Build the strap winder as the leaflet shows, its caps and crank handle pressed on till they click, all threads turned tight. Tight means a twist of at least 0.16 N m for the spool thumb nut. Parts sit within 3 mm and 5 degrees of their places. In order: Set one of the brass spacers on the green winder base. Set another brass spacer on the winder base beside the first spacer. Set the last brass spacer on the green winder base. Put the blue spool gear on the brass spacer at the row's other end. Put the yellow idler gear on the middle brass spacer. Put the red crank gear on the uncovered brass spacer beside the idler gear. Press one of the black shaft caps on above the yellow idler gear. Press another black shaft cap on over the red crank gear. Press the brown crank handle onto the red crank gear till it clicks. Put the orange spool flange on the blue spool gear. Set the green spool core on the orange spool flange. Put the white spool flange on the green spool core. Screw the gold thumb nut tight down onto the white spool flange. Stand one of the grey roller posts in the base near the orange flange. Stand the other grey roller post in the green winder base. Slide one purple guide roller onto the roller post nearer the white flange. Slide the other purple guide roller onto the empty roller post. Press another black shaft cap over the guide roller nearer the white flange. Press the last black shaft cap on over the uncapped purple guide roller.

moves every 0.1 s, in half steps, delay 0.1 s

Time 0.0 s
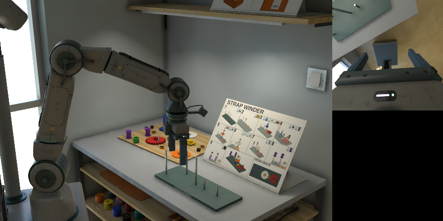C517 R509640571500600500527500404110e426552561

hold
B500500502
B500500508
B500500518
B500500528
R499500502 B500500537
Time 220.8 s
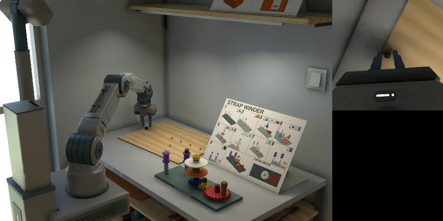C517 R473690784506597523597500476029e445607689

R500506500
hold
R500498500500500500470
hold
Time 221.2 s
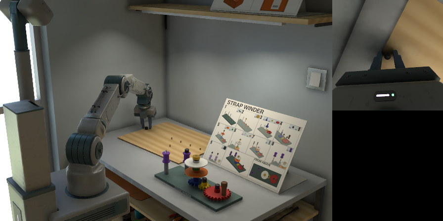C517 R473691784506597523597500476029e445608690

R501500498
hold
hold
hold
R503484488
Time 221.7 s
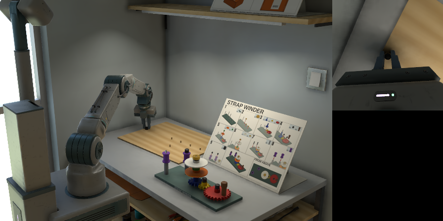C517 R473691784506597523597500476016e445608690

R507468470
R513458436
R519462403
R522466381500496500500
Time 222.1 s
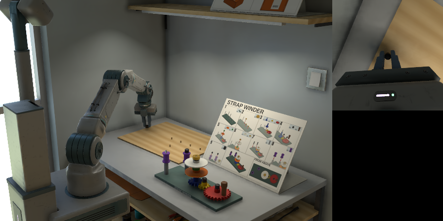C517 R475686778506597523597500476016e446599685

R527468372500490500500e507400416
R526472367498490499500
R526472367497492501500
R526474367497494501500
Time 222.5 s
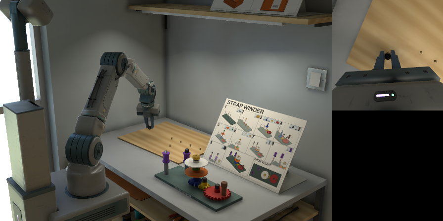C517 R479679752505597525598500480016e447577667

R528474368499494502500
R526474367500494500500
R528474368498496499500
R527474370497494501500
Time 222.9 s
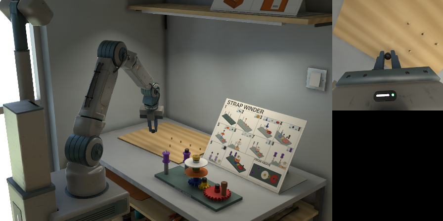C517 R484674727504597525599500484016e448564647

R527474370497494501500
R528472368499494502500
R528472368500494500500
R527474370498494499500
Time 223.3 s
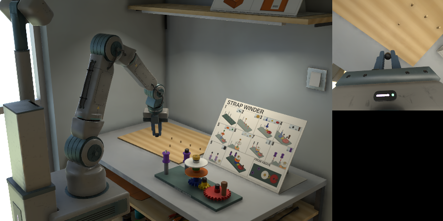C517 R490668696503597525599500489016e445555628

R527474370497494501500
R527476372497492501500
R527478376500492500500
R524484388500494500500
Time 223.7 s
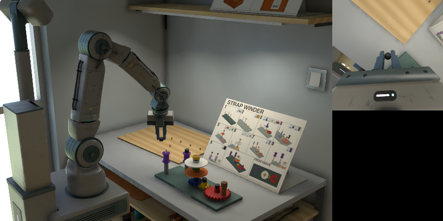C517 R495662669502597524600500494016e437551614

R522488402
R516500424
R513506447
R506506472
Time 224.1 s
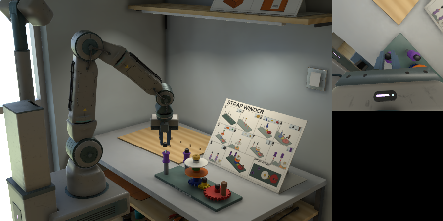C517 R499660648501597525600500497016e432550608

hold
hold
hold
hold
R503504503
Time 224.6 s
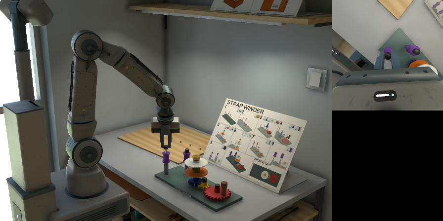C517 R500661644501597524600500496016e432550607

R502506505
R502506505
hold
hold
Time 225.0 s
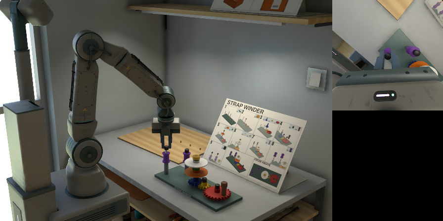C517 R500662645501597524600500496016e434550608

hold
R498500499
R496502498
R496510498
R500516500
R502522501
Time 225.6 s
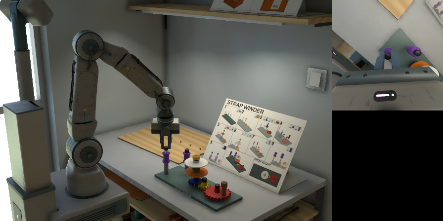C517 R499663645501597524600500496016e434550608

R501526503
R501524503
R500530504
R500532504
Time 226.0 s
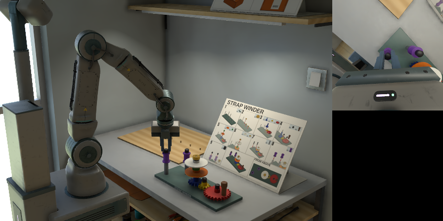C517 R500665645501597525600500496017e436551609

hold
R500526504497500501500
hold
hold
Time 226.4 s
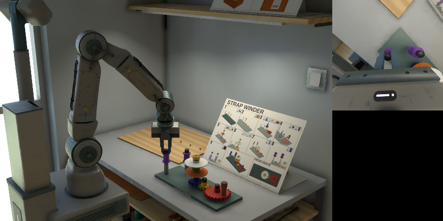C517 R500666645501597524600499496017e437551609

R499508502
R500498500
R500496500
hold
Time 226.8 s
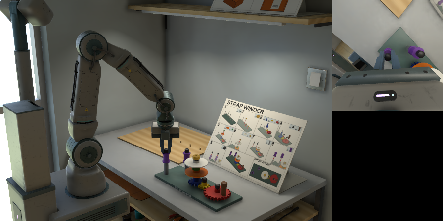C517 R500666645501597524600500496016e436551609

hold
R500494500500500500510
hold
hold
hold
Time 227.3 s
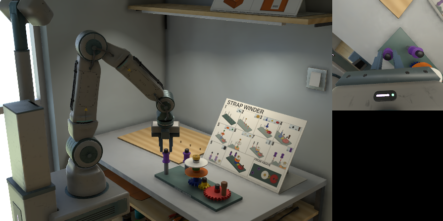C517 R499665645501597524600500496026e436551609

hold
hold
R500484500
R500466500
R496444498
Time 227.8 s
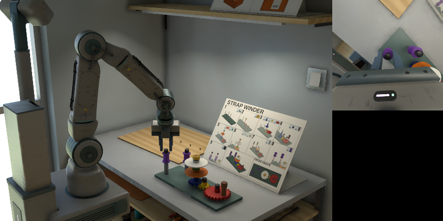C517 R500663645501597524600500496026e435551609

R490430493500500500533
R473426486
R461432478
R461450480
